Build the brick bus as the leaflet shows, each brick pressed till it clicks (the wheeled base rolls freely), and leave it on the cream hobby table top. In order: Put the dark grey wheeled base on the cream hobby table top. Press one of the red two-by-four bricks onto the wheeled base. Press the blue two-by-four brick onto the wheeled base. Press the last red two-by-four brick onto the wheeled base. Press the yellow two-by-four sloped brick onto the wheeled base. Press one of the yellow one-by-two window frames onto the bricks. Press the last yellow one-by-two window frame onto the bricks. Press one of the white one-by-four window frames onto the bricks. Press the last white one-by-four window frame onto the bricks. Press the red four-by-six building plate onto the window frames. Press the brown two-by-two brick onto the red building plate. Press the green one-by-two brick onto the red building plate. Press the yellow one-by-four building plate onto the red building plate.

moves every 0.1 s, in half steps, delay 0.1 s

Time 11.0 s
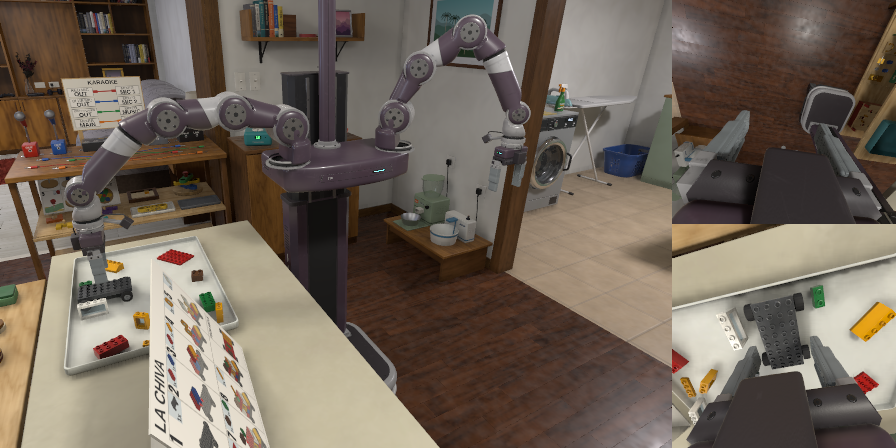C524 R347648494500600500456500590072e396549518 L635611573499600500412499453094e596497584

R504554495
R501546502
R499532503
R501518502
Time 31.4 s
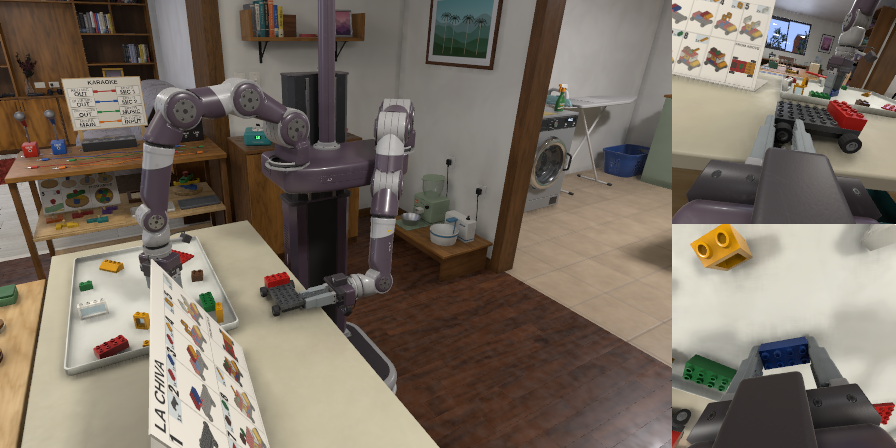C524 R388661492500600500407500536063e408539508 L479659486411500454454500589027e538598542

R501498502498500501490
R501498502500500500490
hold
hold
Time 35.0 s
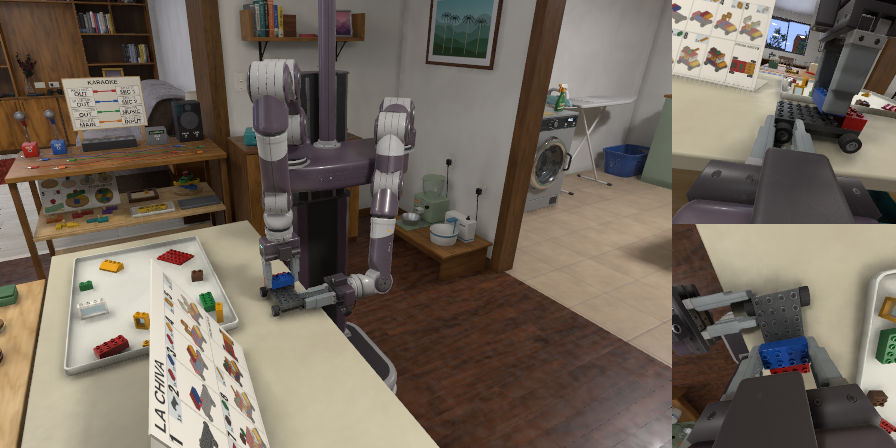C524 R466651494500600501411500454063e465524489 L479659485411500454454500589027e538598542

R499512506
R498512504
hold
R498502501
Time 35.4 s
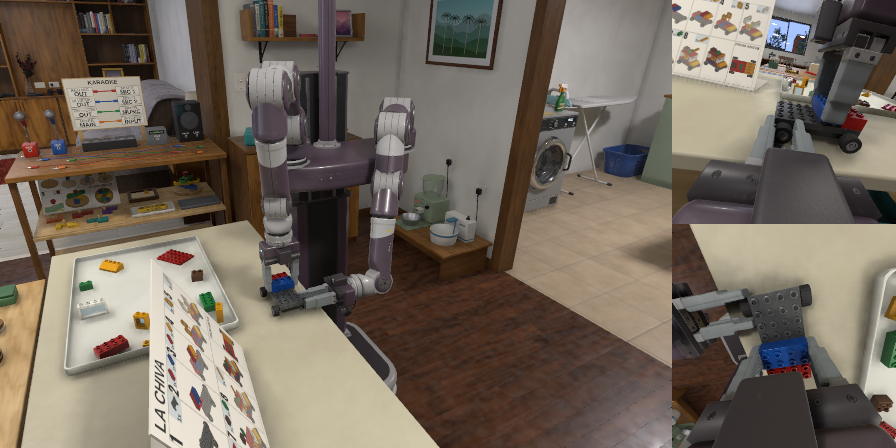C524 R465653495500600500411500454063e465527488 L479659485411500454454500589027e538598542

R499500503
hold
R501500504498500501500
R503500505
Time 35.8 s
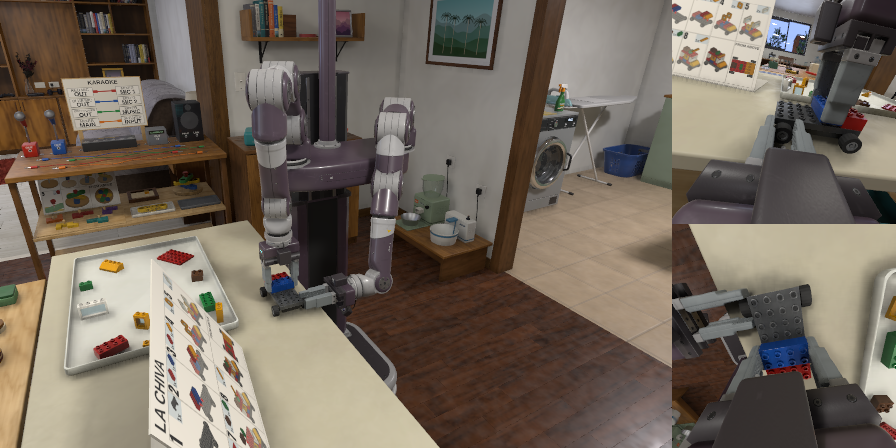C524 R465653495500600500411500454063e465527488 L479659485411500454454500589027e538598542

hold
R505502504
R502506503
R501510504
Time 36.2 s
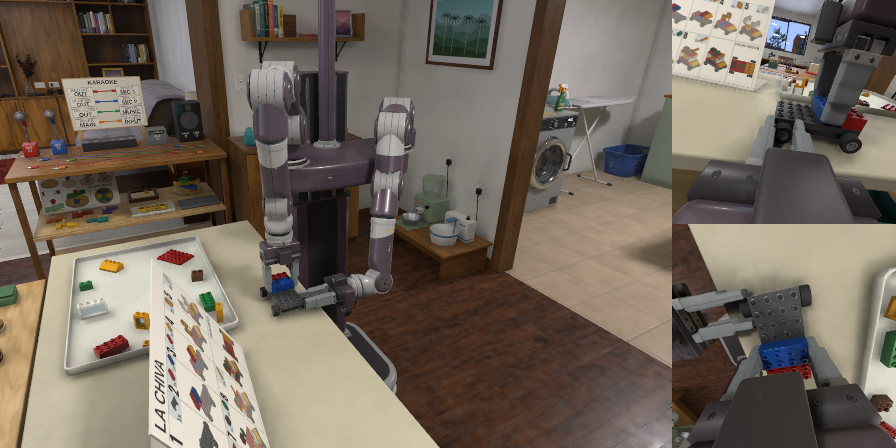C524 R465654495499600500411499455063e465527488 L479659485411500455455500589027e538598542

R501516504
R501520504
hold
hold
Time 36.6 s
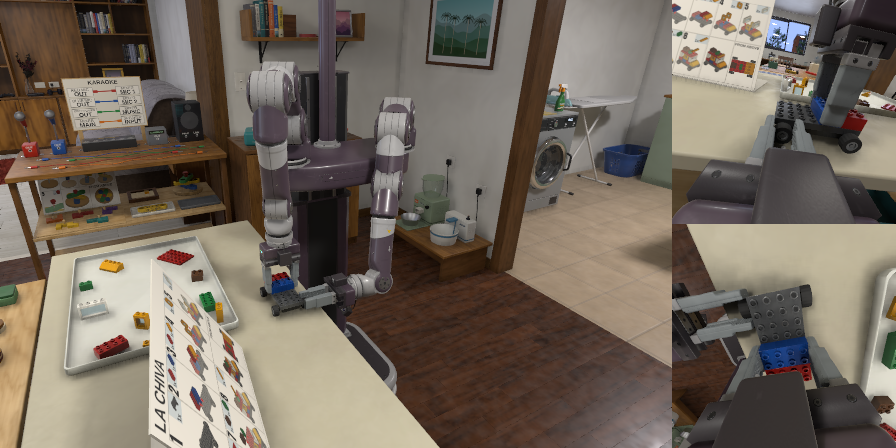C524 R465654495500600500411499454063e465528488 L479659485411500455455500589027e538598542

R502506503
R502500503500500500510
hold
hold
hold
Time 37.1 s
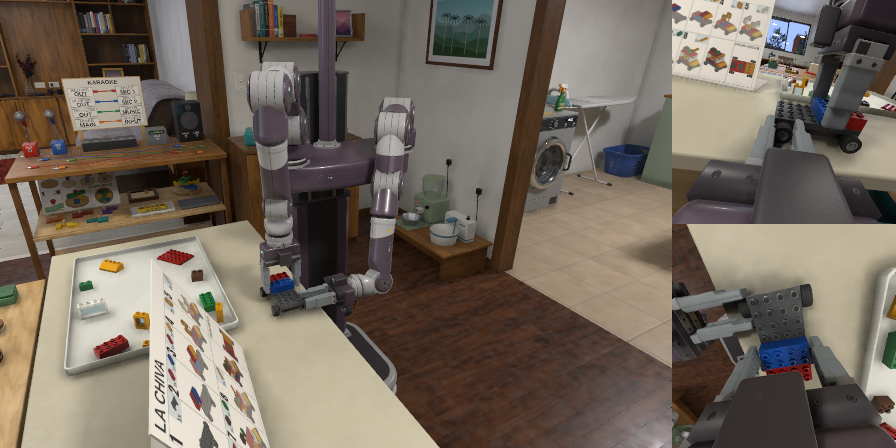C524 R465655495500600500411500455073e465528488 L479659485411500455455500589027e538598542

R499494503
R498478501
R493462497
R471454486500506500500
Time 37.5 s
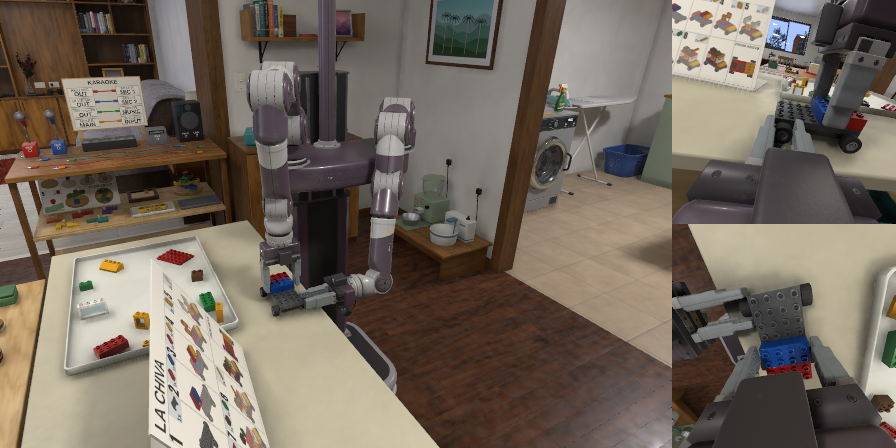C524 R465652495500600500411499454073e465524490 L479659485411500455455500589027e538598542

R445456472500516500497
R414470454500530500500
R394486443500540500500
R386494442500550500500
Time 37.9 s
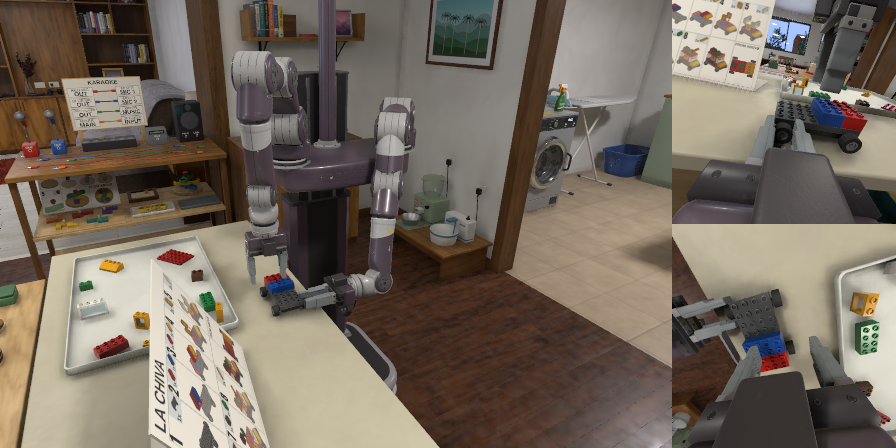C524 R452645488500600500405500468070e450518493 L479659485411500454454500589027e538598542

R385494440500556500500
R383492441500560500500
R381490440501560502500
R382490439499562503500
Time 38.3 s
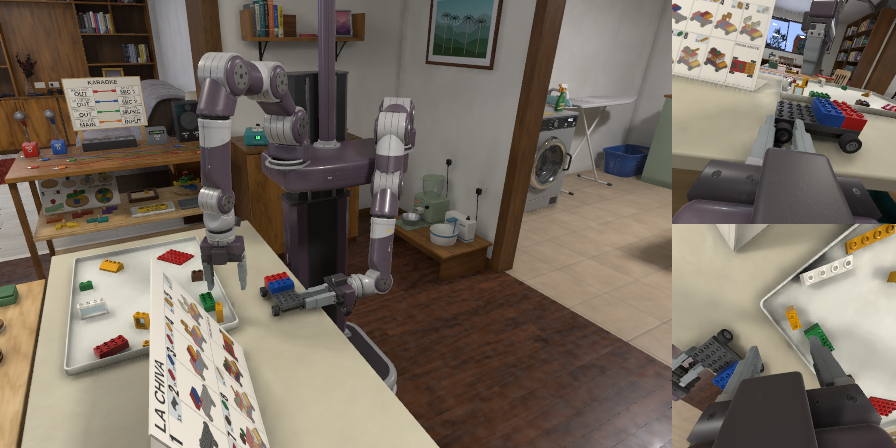C524 R431644476501600500400501501070e439520494 L479659485411500454454500589027e538598542

R383490441499560503500
R383488441499556503500
R385490440499550503500
R397494447499540503500
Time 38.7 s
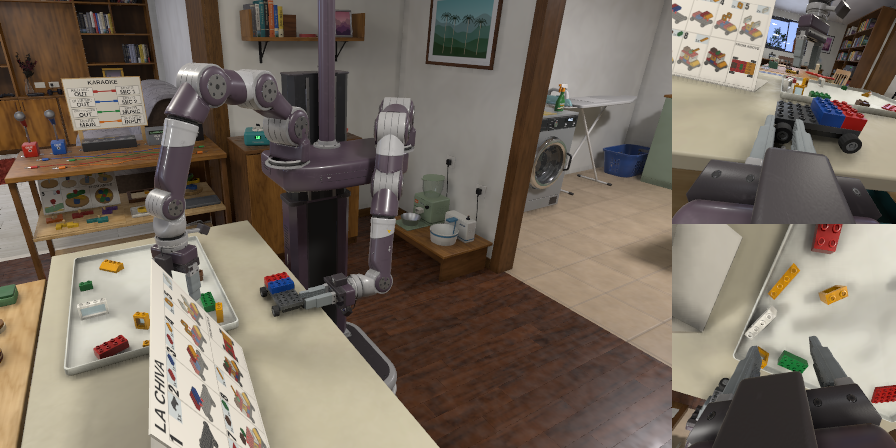C524 R404641462501600500411501546070e425528494 L479659485411500454454500589027e538598542

R414500454499528503500
R435506457493516504500
R454514456488508508500
R459518453486504512500
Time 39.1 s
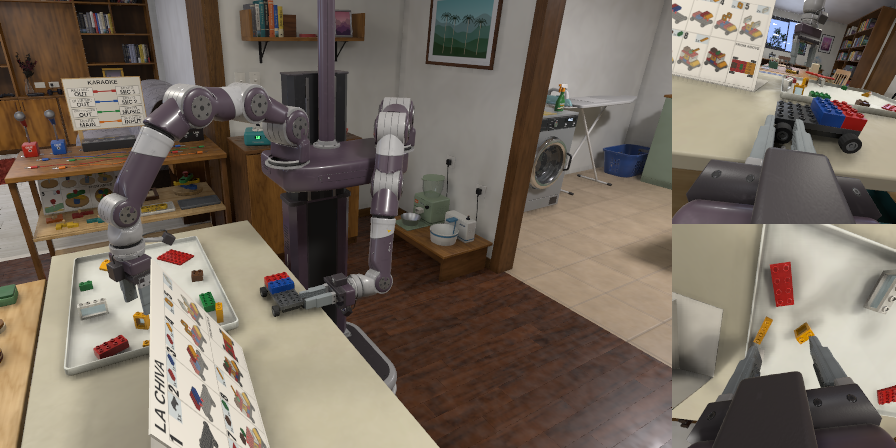C524 R388642452499600498421501561070e419538493 L479659485411500454454500589027e538598542

R457520450486500512500
R457520450486500512500
R460518455486500512500
R468514463488500508500
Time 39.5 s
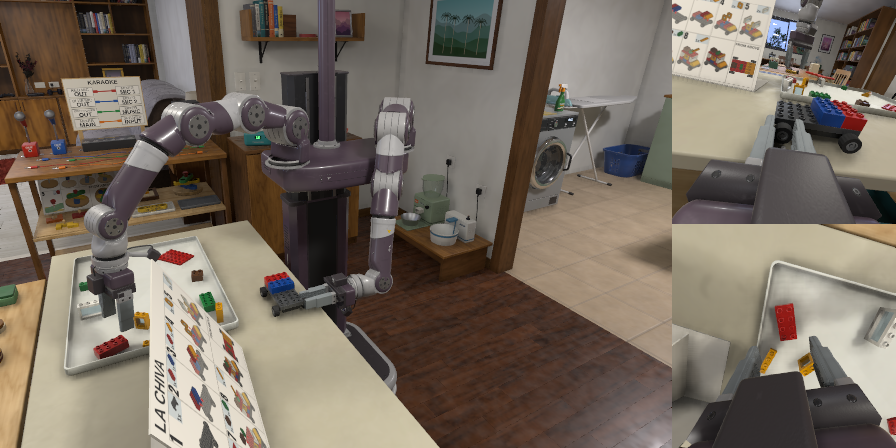C524 R379646441492599490421500562070e418549491 L479659485411500454454500589027e538598542

R477510472490500507500
R485506481
R492502488495500503500
hold
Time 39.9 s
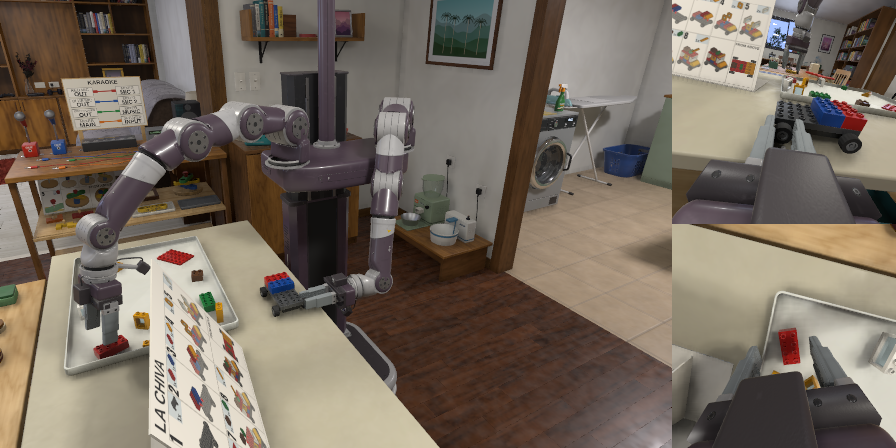C524 R374648436489598485421500561070e417555491 L479659485411500454454500589027e538598542

hold
hold
R501506512500500500460
R501516516500500500460
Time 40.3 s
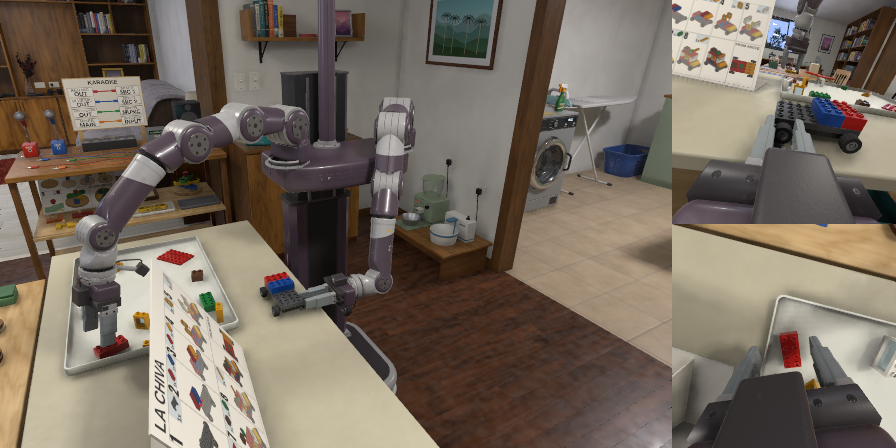C524 R374649435488598484421500561070e417555491 L479659485411500454454500589027e538598542

R500520514500500500460
R500520507500500500475
R502514503
R501508502
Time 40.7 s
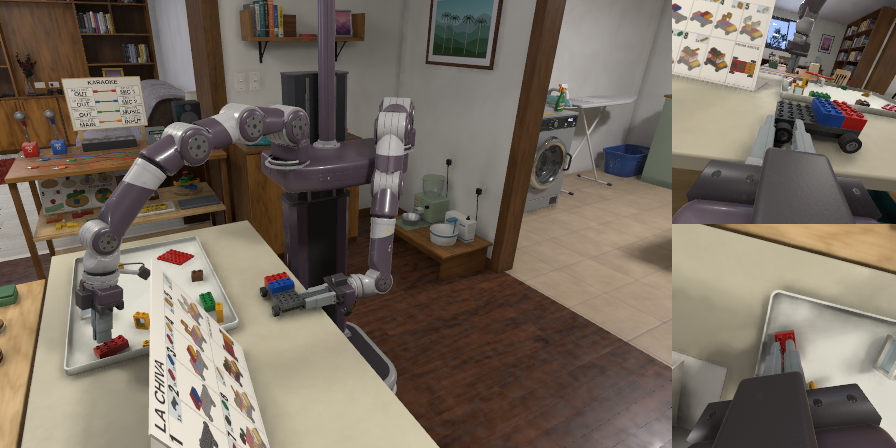C524 R374653437488598484421500561002e416557491 L479659485411500454454500589027e538598542

R501506502
R501510502
R501510502
R501506502
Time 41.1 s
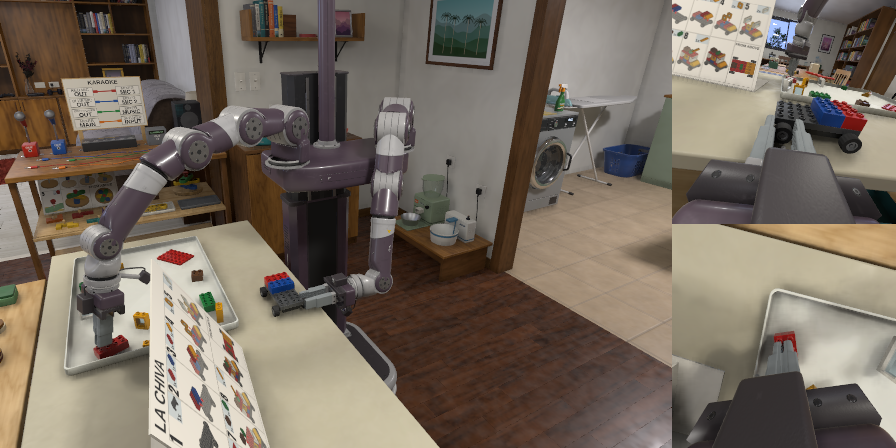C524 R374655437488598485421500561002e416559491 L479659485411500454454500589027e538598542

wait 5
R502500503
hold
hold
R504500507
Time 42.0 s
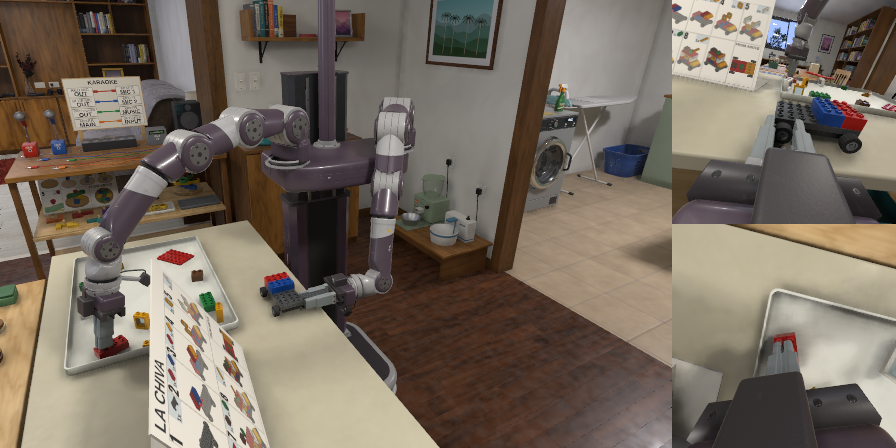C524 R374656437488598484421500561002e416560491 L479659485411500454454500589027e538598542

R509500511
R513500515
R516500516
R518498519
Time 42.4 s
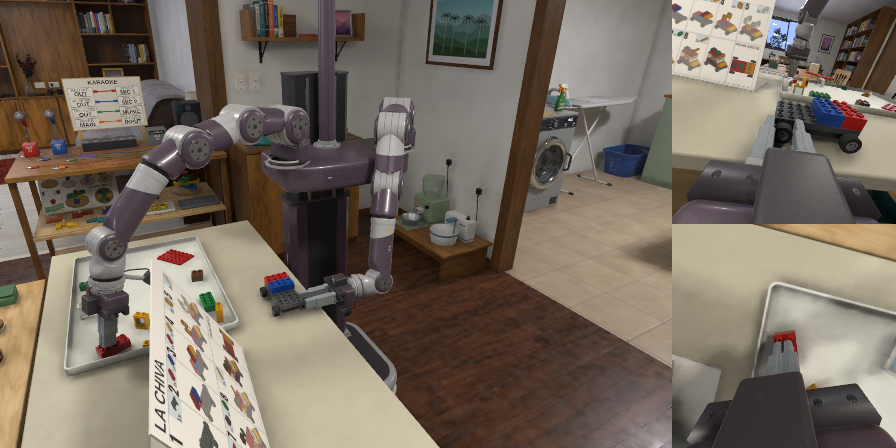C524 R376656439488598484421500561002e417558491 L479659485411500454454500589027e538598542

R521498520500500500500
R521498520
R519498518
R517498518
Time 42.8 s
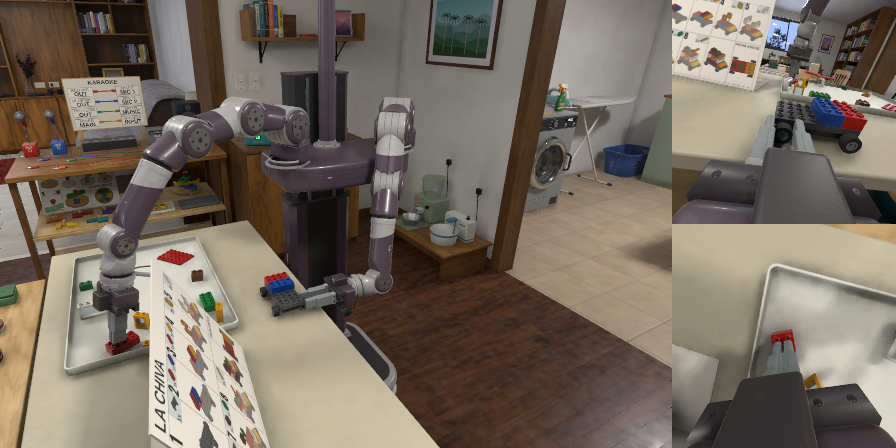C524 R380656443487598484421500561002e418551492 L479659485411500454454500589027e538598542

R516498516
R511498512
hold
hold
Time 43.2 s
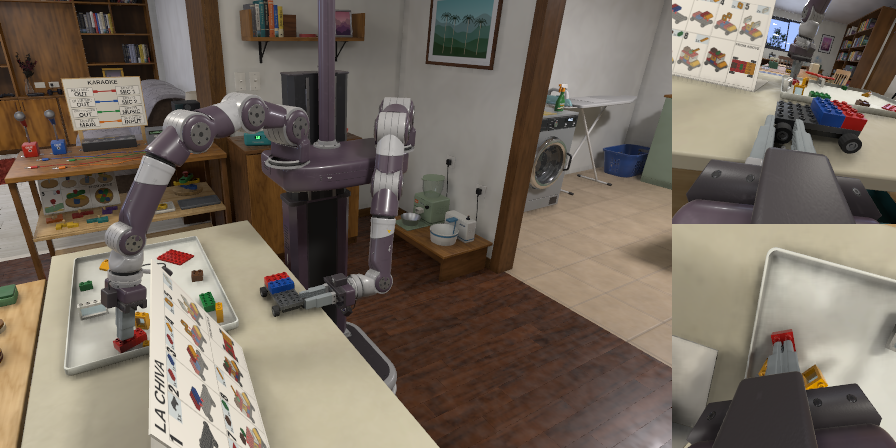C524 R382656445488598484421500561002e418549492 L479659485411500454454500589027e538598542

R501498502
hold
R501492502501494502540
R501482502504484502540
R504478502508466502540
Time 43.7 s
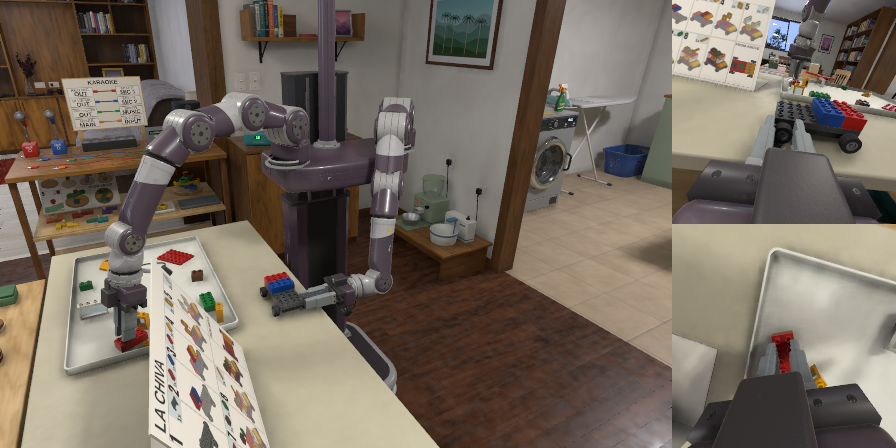C524 R382656445488598485419499559035e418549492 L479659485411500454454500589027e538598542

R502480503511442502535
R502486503514426503500
R502488503517422503500
R503488505516420502500
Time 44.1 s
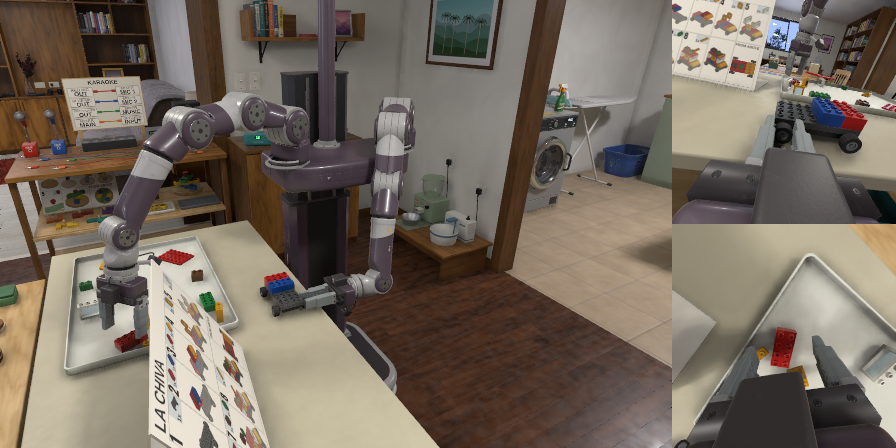C524 R383652445492599490401493513077e418548492 L479659485411500454454500589027e538598542

R503488505513420501500
R504490507512420499500
R506488506511420498500
R509488506511422498500
